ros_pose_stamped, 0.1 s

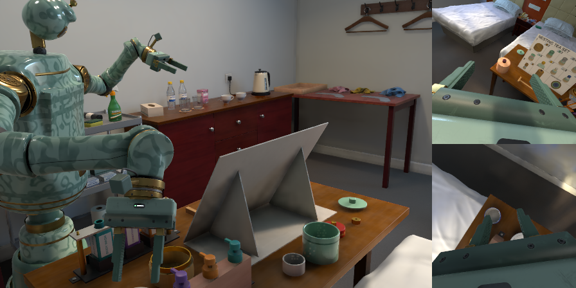R 471 -649 177, -6 -53 -84, -100 2 6, 50. L 458 350 430, 88 -26 -40, -28 -96 0, 110. Base. Camera 615 -1174 534, -1 96 -27, 100 0 -4
right_pose: {position: {x: 0.4712, y: -0.6489, z: 0.1767}, orientation: {x: 0.677, y: -0.681, z: 0.172, w: 0.219}}
right_gripper: {position: 0.0501}
left_pose: {position: {x: 0.4577, y: 0.3497, z: 0.4299}, orientation: {x: 0.829, y: -0.120, z: 0.541, w: 0.076}}
left_gripper: {position: 0.1100}
base: {forward: 0.0000, left: 0.0000, turn_left: 0.000}

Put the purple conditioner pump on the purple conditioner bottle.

right_pose: {position: {x: 0.4874, y: -0.6300, z: 0.1780}, orientation: {x: 0.778, y: -0.590, z: 0.134, w: 0.170}}
left_pose: {position: {x: 0.4576, y: 0.3497, z: 0.4300}, orientation: {x: 0.829, y: -0.120, z: 0.540, w: 0.076}}
